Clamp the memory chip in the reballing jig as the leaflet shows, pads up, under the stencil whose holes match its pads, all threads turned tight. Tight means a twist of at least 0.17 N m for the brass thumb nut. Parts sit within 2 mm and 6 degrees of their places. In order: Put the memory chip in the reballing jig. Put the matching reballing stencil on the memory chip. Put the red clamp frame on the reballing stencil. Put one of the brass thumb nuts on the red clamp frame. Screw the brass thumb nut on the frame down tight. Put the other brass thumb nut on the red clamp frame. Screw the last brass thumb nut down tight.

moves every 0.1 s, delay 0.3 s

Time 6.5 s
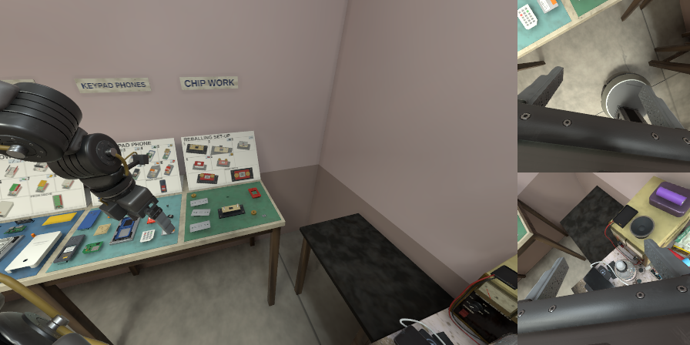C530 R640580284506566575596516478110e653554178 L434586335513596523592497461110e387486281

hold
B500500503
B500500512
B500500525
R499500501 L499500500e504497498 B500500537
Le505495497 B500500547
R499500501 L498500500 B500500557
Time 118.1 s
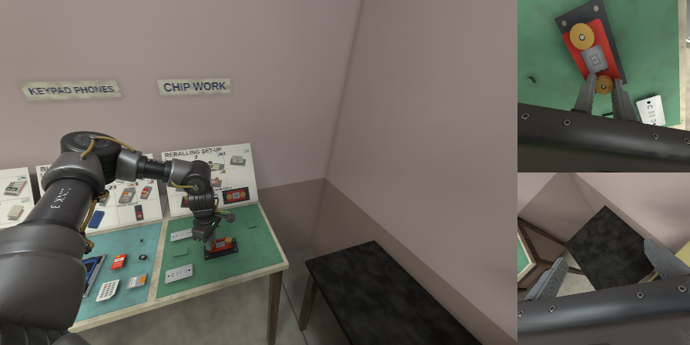C530 R640580284506566575596516478110e653554178 L458643364500600501471501404024e407545344

hold
hold
L500500498499500500500
hold
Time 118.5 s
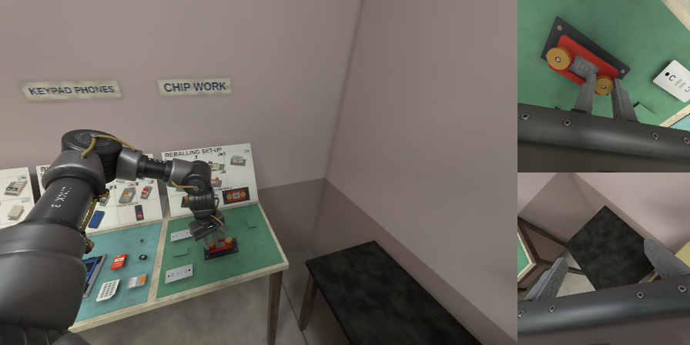C530 R640580284506566575596516478110e654554178 L458643364500600501421501439024e408544344

hold
L500500498499490500510
L500500498499477500500
L499500499500460500500
L499500500500448500500e499504500
L499500500500441500500
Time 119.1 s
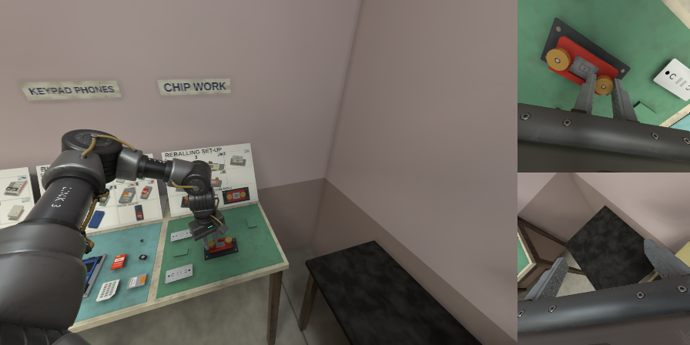C530 R640580284506566575596516478110e653554178 L458643364500600500422500437029e408544344

L500500500500440500500
L500500500500440500500
L500500500500439500500e499503500
L500500500500440500500
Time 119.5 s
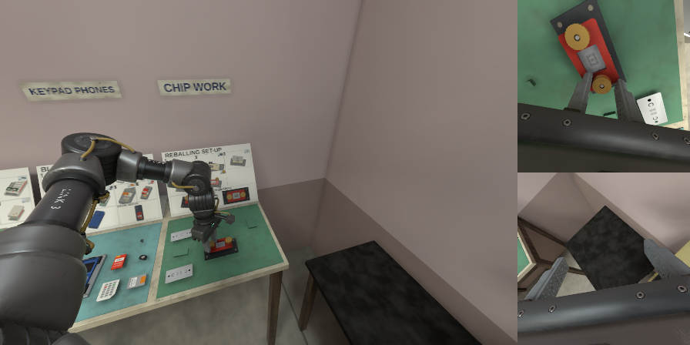C530 R640580284506566575596516478110e653554178 L457643364500600500466500406034e407546344

L501499500500439500500
L500500499500439500500
L499500500500442500500
L499500500500456500500e497501499
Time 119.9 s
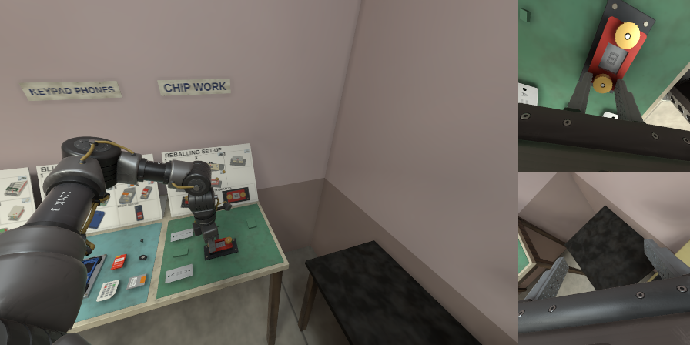C530 R640580284506566575596516478110e653554178 L457644364500600500555500417034e406548344

L500500500500470500500
L501500500500478500500
L501499500500480500500
L500500500500480500500
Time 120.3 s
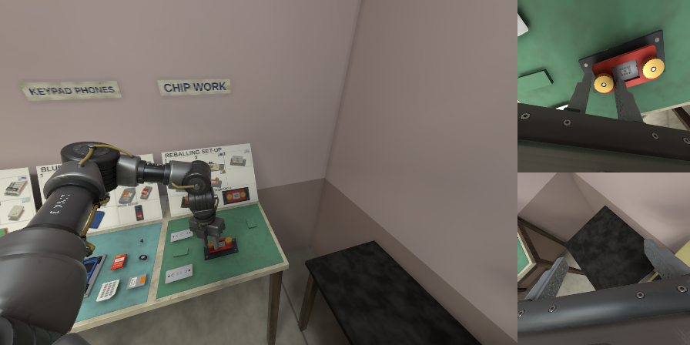C530 R640580284506566575596516478110e653554178 L457643364500600500598500478034e405550344

L499500500500478500500
L499500500500465500500
L500500500500451500500e499502500
L500500500500442500500e503495501
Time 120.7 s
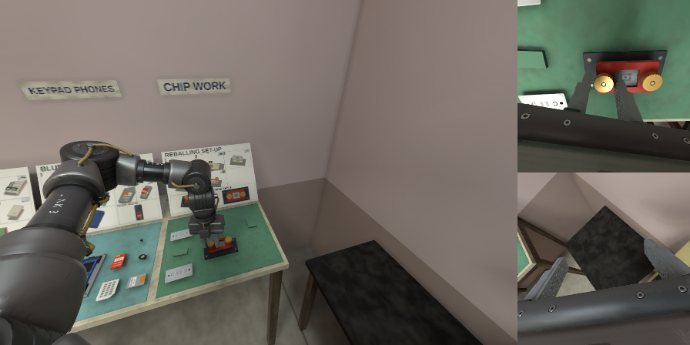C530 R640580284506566575596516478110e653554178 L457643363500600500600500507034e405550344

L500500500500440500500
L501500500500440500500e500499500
L500501499500440500500
L500499500500440500500
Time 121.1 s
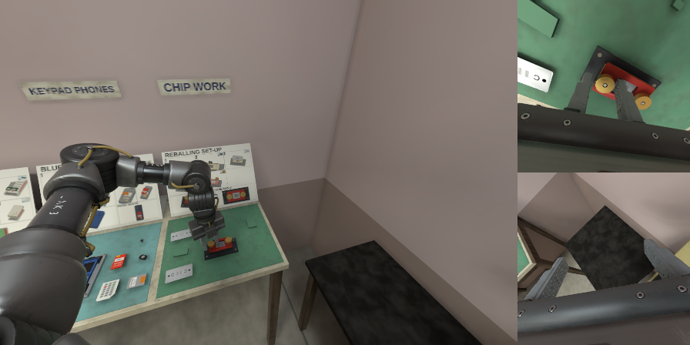C530 R640580284506566575596516478110e653554178 L457644363500600500578500563034e405551344

L500499500500440500500e500496500
L499500500499440500500
L500500500500440500500e502497501
L500500500500440500500
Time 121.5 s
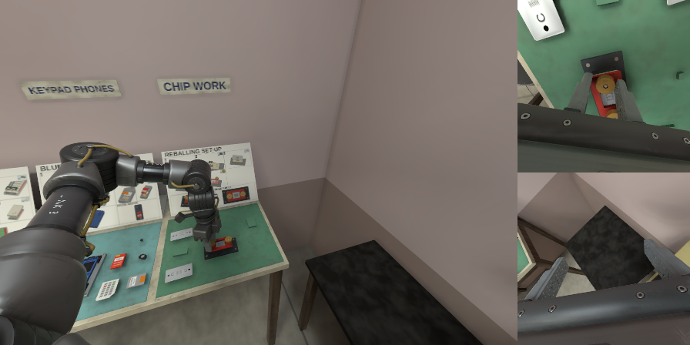C530 R640580284506566575596516478110e653554178 L457642363500600500506500600034e405551344

L500500500500441500500
L500501499500452499500
L500500500500467499480
L500500500500493500500
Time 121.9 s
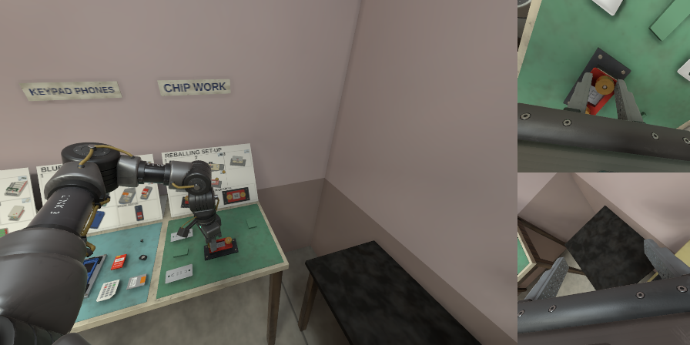C530 R640581284506566575596516478110e653554178 L457644364500600500430500572034e405552344

L500499500500516500500e501496500
L500500500500537500500
L501500499500550500500
L501500499500556500500e501494500
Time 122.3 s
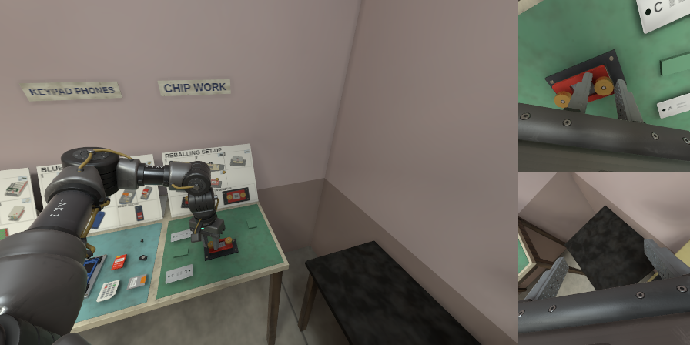C530 R640581284506566575596516478110e653554178 L457644364500600500406500533032e404554344

L501500499500558500500
L502500499500559500500
L502500498500559500500e503494501
L502500498500558500500
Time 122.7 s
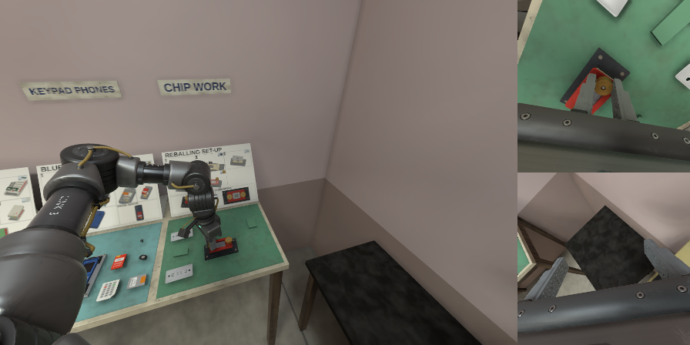C530 R640580284506566575596516478110e654554178 L457643364500600500441500581024e405551344

L502500498500558500500
L502500497500559500500
L502500497500558500500e504494501
L502500496500558500500
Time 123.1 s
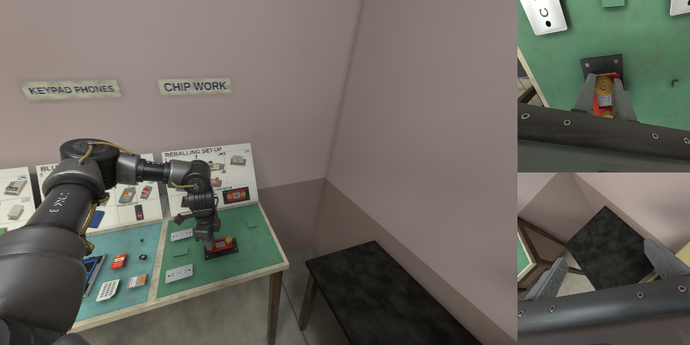C530 R640580284506566575596516478110e654554178 L457643364500600500516500599024e406549344

L502500496499558500500
L501500496499559500500
L501500495499558500500e503494500
L501500495499558500500e503493500
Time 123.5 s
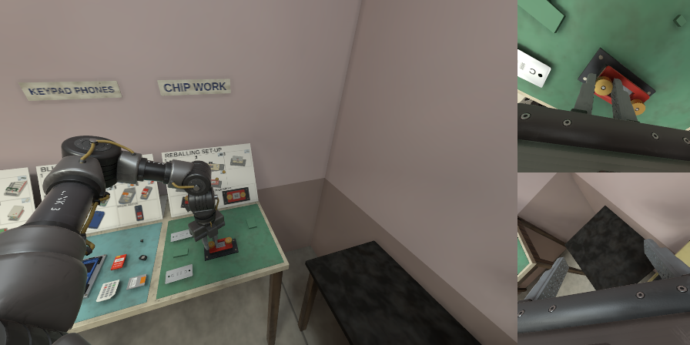C530 R640581284506566575596516478110e654554177 L457644364500600501581500558024e407547344

L500500495499559500500e501501500
L500500495499559501500e498503500
L500500496499556501500e501501501
L499500496499547501500e503497501
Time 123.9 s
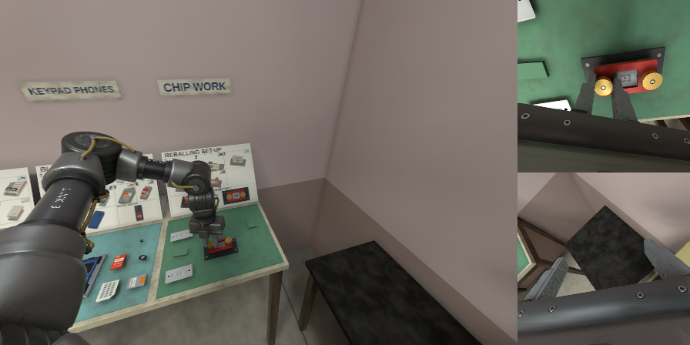C530 R640581284506566575596516478110e653554178 L457644364500600501600500493024e407545344

L499500496499537501500
L499500496499532501500
L498500496500530501500e500503500
L498500497500530500500e496506499
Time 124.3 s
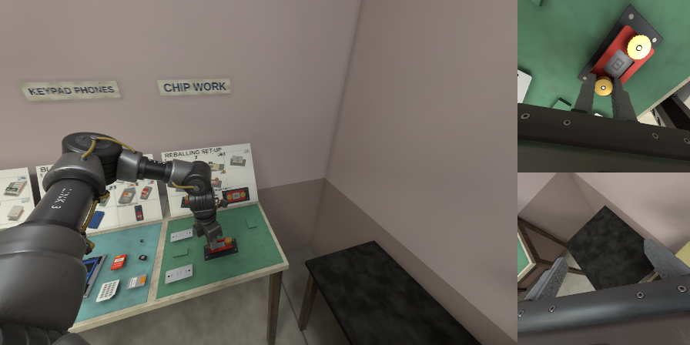C530 R640580284506566575596516478110e653554178 L458644364501600501566500425024e407545344

L498499497500529500500
L498499497499529500500
L498499497499529501500
L498500497500530501500
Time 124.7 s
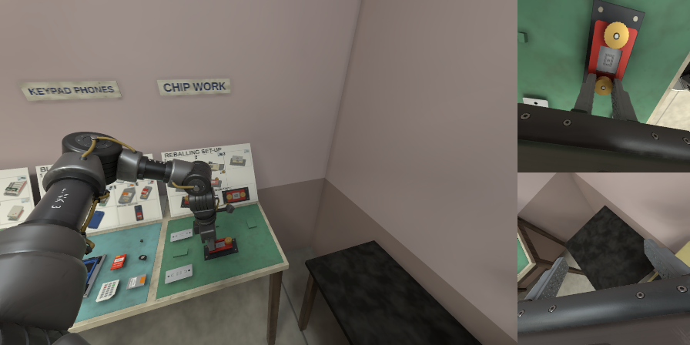C530 R640581284506566575596516478110e653554178 L458644364500600501523500403024e407546344

L498500498500530501500
L498500498500530501500
L498500498500529501500
L498500498500522501500
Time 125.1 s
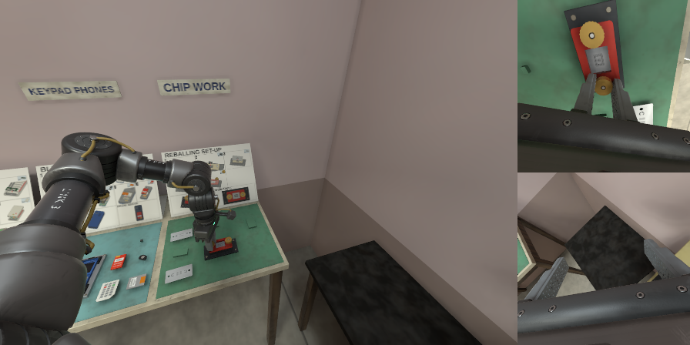C530 R640580284506566575596516478110e653554178 L458644364501600500483501401024e407545344

L500500500500495500500
hold
hold
hold
